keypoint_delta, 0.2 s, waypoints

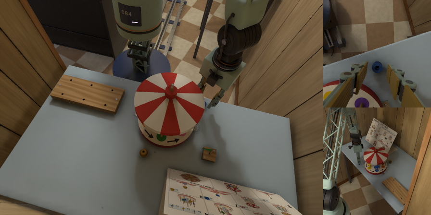R 229 676 420, 0 100 0, 76 0 -65, 50. Camera 733, 5 88 48, 100 -5 0

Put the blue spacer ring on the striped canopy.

R500504500500500499500500499
